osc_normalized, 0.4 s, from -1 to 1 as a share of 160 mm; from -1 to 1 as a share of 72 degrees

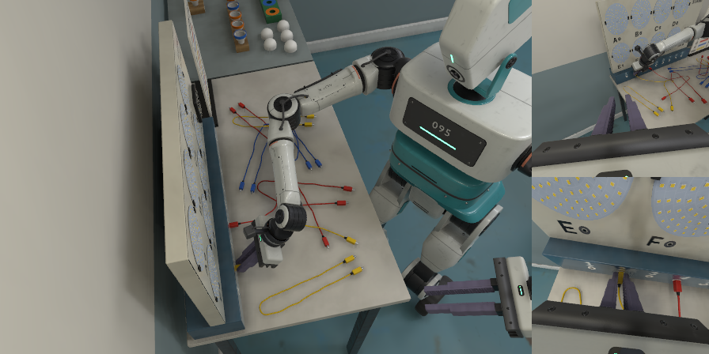R 656 -187 58, 49 -29 -82, -50 -87 1, 12. L 464 227 307, 56 -66 -50, -76 -64 0, 24. Base. Camera 829 247 1087, -33 -49 -81, -76 65 -8

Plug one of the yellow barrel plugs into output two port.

[0.000, 0.004, -0.001, 0.000, 0.000, 0.000, 0.63, 0.000, 0.000, 0.000, 0.000, 0.000, 0.000, 0.62, 0.000, 0.000, 0.000]
